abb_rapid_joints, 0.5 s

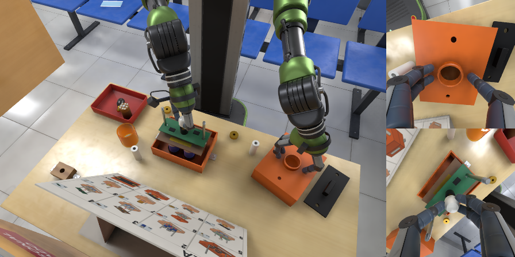R joints -30 9 83 7 -56 169, 510 34 151, -5 -3 -100, -78 -62 6, 17, tips 0 -17 143, 12 17 146, -12 17 146. L joints 11 6 74 -35 -58 -115, 513 362 75, 0 -1 -100, 46 89 -1, 63, tips 0 41 146, 12 -39 147, -12 -39 147. Torso joints 805. Base. Camera 888 181 693, -54 -17 -82, -28 96 -2
T_ROB_R: MoveAbsJ [-29.5,9.3,82.9,6.8,-56.0,169.0], vmax, fine, tool0;
T_ROB_R: g_MoveTo 17.3;
T_ROB_R: Set_thumb [0.0,-17.2,143.3];
T_ROB_R: Set_index [11.5,16.9,145.6];
T_ROB_R: Set_middle [-11.5,17.5,145.9];
T_ROB_L: MoveAbsJ [11.4,6.0,73.8,-35.5,-57.9,-115.3], vmax, fine, tool0;
T_ROB_L: g_MoveTo 62.5;
T_ROB_L: Set_thumb [0.0,40.5,145.6];
T_ROB_L: Set_index [11.5,-39.0,146.9];
T_ROB_L: Set_middle [-11.5,-39.1,146.7];
Set_torso [805.3];
Set_base [0.0,0.0,0.0];

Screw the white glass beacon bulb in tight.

T_ROB_R: MoveAbsJ [-29.1,9.3,83.0,9.3,-56.5,164.5], vmax, fine, tool0;
T_ROB_R: g_MoveTo 21.0;
T_ROB_R: Set_thumb [0.0,-20.1,143.6];
T_ROB_R: Set_index [11.5,19.3,145.7];
T_ROB_R: Set_middle [-11.5,19.9,146.2];
T_ROB_L: g_MoveTo 62.2;
T_ROB_L: Set_thumb [0.0,40.5,145.7];
T_ROB_L: Set_index [11.5,-39.0,147.0];
T_ROB_L: Set_middle [-11.5,-39.0,146.8];
